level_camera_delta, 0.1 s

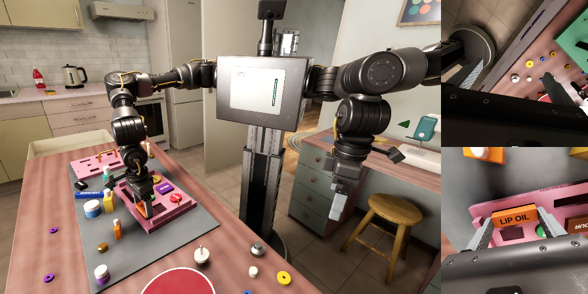R -266 515 586, 0 100 0, -70 0 71, 79. L 285 330 411, 0 100 0, -46 0 -89, 110. Base. Camera 1413, 1 43 90, 100 -2 0

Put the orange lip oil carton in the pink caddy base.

R500505499500501500497 L500500500 B500500500
